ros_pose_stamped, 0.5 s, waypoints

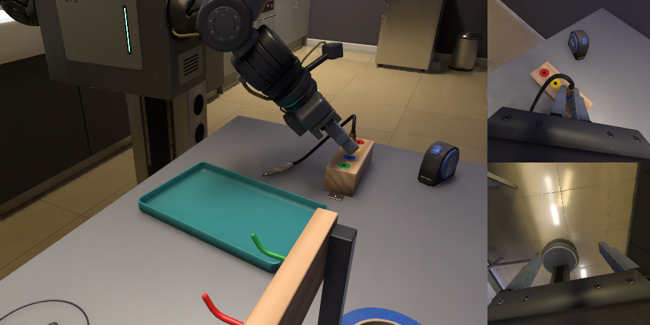R 554 -260 225, 0 0 -100, 0 -100 0, 110. L 241 581 71, -35 63 -69, 88 48 -1, 11. Camera 895 656 370, -82 -33 -47, -38 93 1
right_pose: {position: {x: 0.5541, y: -0.2596, z: 0.2254}, orientation: {x: 1.000, y: 0.000, z: 0.000, w: 0.000}}
right_gripper: {position: 0.1100}
left_pose: {position: {x: 0.2405, y: 0.5809, z: 0.0710}, orientation: {x: -0.471, y: -0.791, z: -0.197, w: 0.337}}
left_gripper: {position: 0.0107}

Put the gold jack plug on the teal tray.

right_pose: {position: {x: 0.5536, y: -0.2601, z: 0.2257}, orientation: {x: 1.000, y: 0.000, z: 0.000, w: 0.000}}
left_pose: {position: {x: 0.2506, y: 0.5730, z: 0.1597}, orientation: {x: -0.501, y: -0.798, z: -0.146, w: 0.301}}
left_gripper: {position: 0.0000}
